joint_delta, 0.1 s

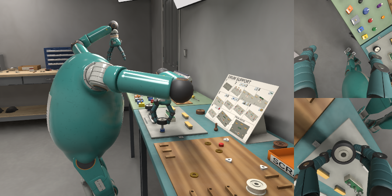R joints 72 60 -61 131 -96 93 133, 323 -152 70, -1 1 -100, -67 74 1, 49, tips 0 -33 145, 12 33 146, -12 33 146. L joints 103 124 -68 101 -68 114 -44, 249 542 348, 5 2 -100, 65 -76 2, 126, tips 0 75 145, 12 -74 147, -12 -74 147. Torso joints 482. Base. Camera -123 -1192 469, 32 92 -24, 94 -34 -2

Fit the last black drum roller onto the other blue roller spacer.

R494498496499492497499485t500527491i500479495m500480495 B500500500
